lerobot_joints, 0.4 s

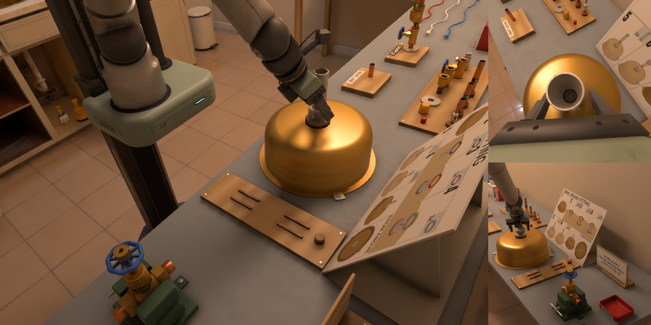R joints 24 30 43 128 30 10 99, 473 189 155, 23 47 -85, 89 -45 0, 74. Torso joints 541. Camera 790 -402 584, -52 53 -67, 77 63 -10
{"j1.pos": 24.1, "j2.pos": 30.4, "j3.pos": 42.6, "j4.pos": 128.1, "j5.pos": 29.9, "j6.pos": 9.7, "j7.pos": 98.5, "grip.pos": 67, "t1.pos": 540.7}

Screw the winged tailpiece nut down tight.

{"j1.pos": 21.6, "j2.pos": 42.4, "j3.pos": 41.7, "j4.pos": 106.8, "j5.pos": 5.7, "j6.pos": 47.9, "j7.pos": 71.3, "grip.pos": 68, "t1.pos": 540.7}
